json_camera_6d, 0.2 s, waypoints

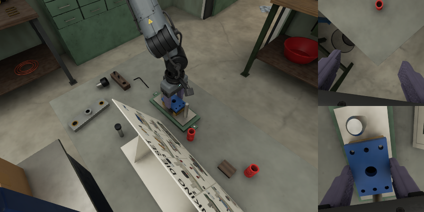R 61 -24 721, 5 61 79, -76 54 -37, 58. L 418 55 335, -9 66 74, 28 -70 66, 94. Base. Camera 627, -5 -61 -79
{"right": {"position": [0.061, -0.024, 0.721], "rotation": [0.648, 0.584, -0.488, -0.760, 0.538, -0.366], "gripper": 0.058}, "left": {"position": [0.418, 0.055, 0.335], "rotation": [-0.956, -0.266, 0.120, 0.277, -0.699, 0.659], "gripper": 0.094}, "base": [0.000, 0.000, 0.000]}

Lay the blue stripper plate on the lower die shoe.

{"right": {"position": [0.062, -0.021, 0.724], "rotation": [0.649, 0.584, -0.488, -0.760, 0.538, -0.366], "gripper": 0.048}, "left": {"position": [0.418, 0.055, 0.335], "rotation": [-0.956, -0.266, 0.120, 0.277, -0.699, 0.659], "gripper": 0.094}, "base": [0.000, 0.000, 0.000]}
